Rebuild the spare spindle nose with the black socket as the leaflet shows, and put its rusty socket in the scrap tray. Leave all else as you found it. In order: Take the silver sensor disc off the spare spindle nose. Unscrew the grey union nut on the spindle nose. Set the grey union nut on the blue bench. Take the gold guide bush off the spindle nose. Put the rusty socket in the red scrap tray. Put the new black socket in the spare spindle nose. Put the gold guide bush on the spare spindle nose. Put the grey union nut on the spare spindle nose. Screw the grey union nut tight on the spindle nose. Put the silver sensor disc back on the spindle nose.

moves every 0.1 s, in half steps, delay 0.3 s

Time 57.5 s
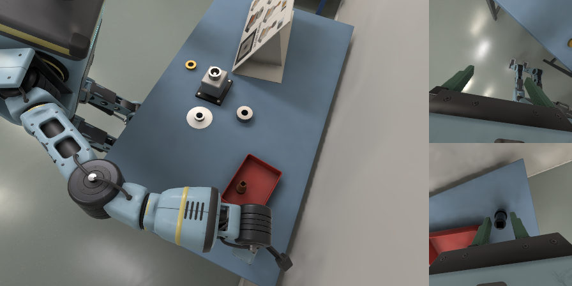C564 R530679263513599493449500414034e447623283 L456633502500600501496501400110e394592547

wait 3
R500500500500500500492
hold
hold
R500486500
R500470500
R500442506
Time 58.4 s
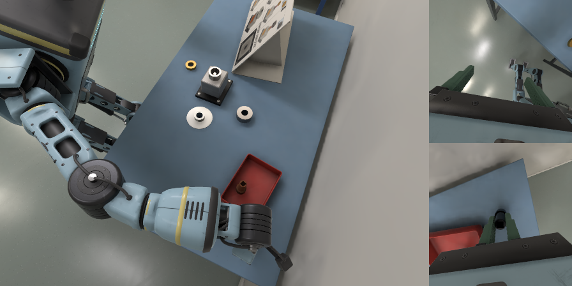C564 R530679263513599493449500414022e447623283 L456633502500600501496501400110e394592547

R497422520500498500500e492462497
R491424547500496500500e482458492
R485444575500496500500
R482468593499494502500
R480480603500492500500
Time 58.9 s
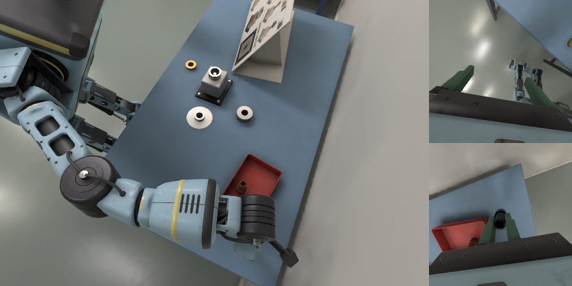C564 R530666266513599493449500414022e447618283 L456633502500600501496501400110e394592547

R479488607502492501500
R479488607502494501500e497484501
R480488609502494501500
R480488609500492500500
R481488608500492500500
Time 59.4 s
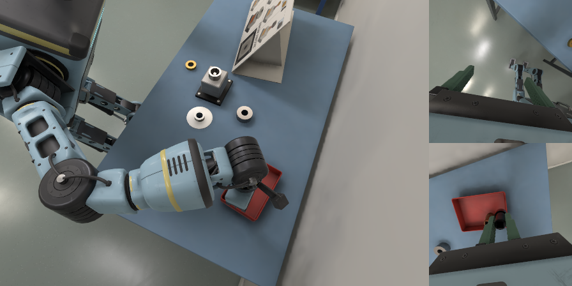C564 R525659292514599493455500411022e442613280 L456633502500600501496501400110e394592547

R481488608502494501500e520486522
R479488607502494501500e525480527
R480488605500492500500e526482530
R482486606500492500500e530484535
R481488608501492503500e531482540
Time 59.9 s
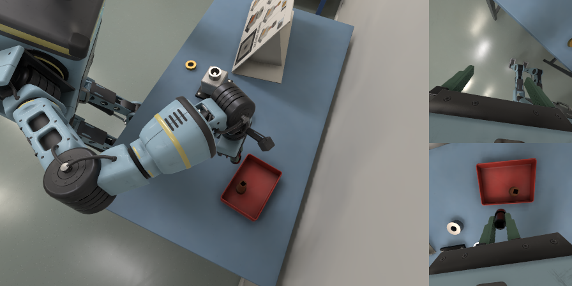C564 R520657320514599494460500408022e445610283 L456633502500600501496501400110e394592547

R479488607502492501500
R479488607500494500500
R480488605500494500500
R482488606500492500500e533480559
R482488606500492500500e532482563
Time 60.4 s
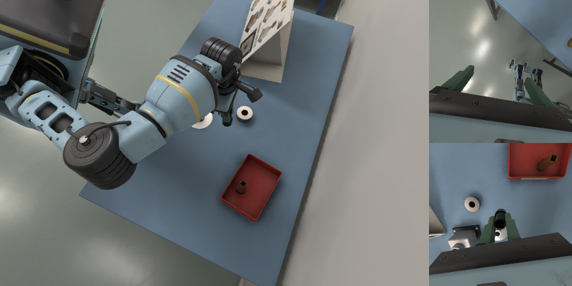C564 R514654349514599495467500406022e453605293 L456633502500600501496501400110e394592547

R480486605500494500500e532484570
R480488605500494500500e528484573
R480490603500492500500e525484576
R484496592e520490568
R486504573502496501500e516500554
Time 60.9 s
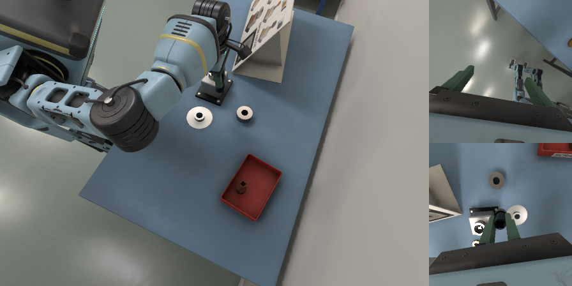C564 R509651378514599495472499404022e463601310 L456633502500600501496501400110e394592547

R492514544e510504533
R496522518501498498500
R499516504
R500506500
R500500500
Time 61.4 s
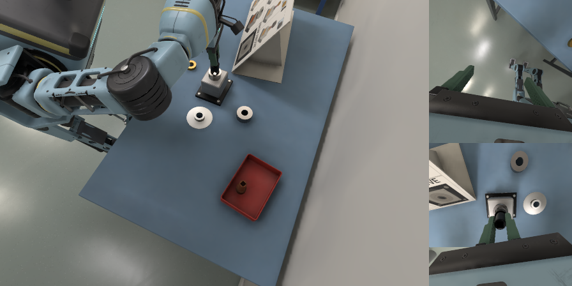C564 R506652396514599496476500403022e468599326 L456633502500600501496501400110e394592547

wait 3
R500500500
R500504500
R500510500
R500510500
R500510500
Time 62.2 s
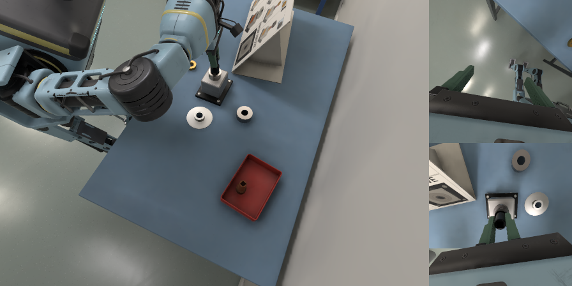C564 R506654397515599496477500403022e468600327 L456633502500600501496501400110e394592547

R500512500
R500516500
R500500500
hold
hold
hold
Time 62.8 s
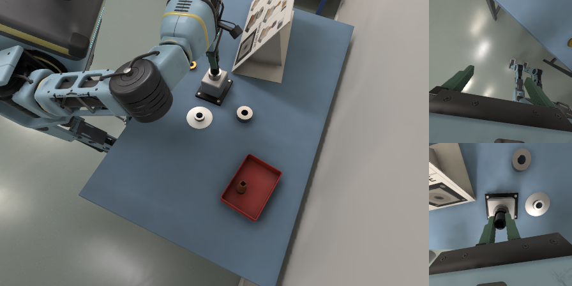C564 R506655397515599497477500403022e468601327 L455633502500600501496501400110e394592547

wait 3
R500498500
hold
R503496499
R503498499500498500500
R500502500
R500506500
